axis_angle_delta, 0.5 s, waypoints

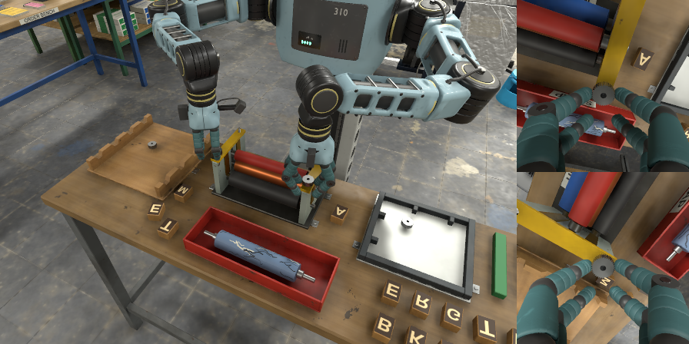R 520 -128 963, 0 0 -100, 83 56 0, 24, tips 18 -19 132, 19 20 131, -19 16 131, -19 -17 131. L 524 123 963, 0 0 -100, -30 95 0, 23, tips 19 20 131, 19 -19 132, -19 -19 131, -19 19 131. Base. Camera 1025 273 1469, -65 -35 -67, -46 89 -1

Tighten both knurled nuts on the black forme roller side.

right position: -0.9 -0.3 0.0; rotation: 0.00 0.01 -1.00 31.5; gripper: 0.5; thumb: 0.0 1.9 -0.7; index: 0.0 -2.5 -1.1; middle: 0.0 -2.2 -1.0; ring: 0.0 2.4 -1.1
left position: 0.0 -1.0 0.0; rotation: 0.00 0.00 -1.00 31.5; gripper: 0.5; thumb: 0.0 -1.3 -0.5; index: 0.0 1.9 -0.8; middle: 0.0 1.7 -0.7; ring: 0.0 -1.7 -0.7
base: 0.0 0.0 0.0
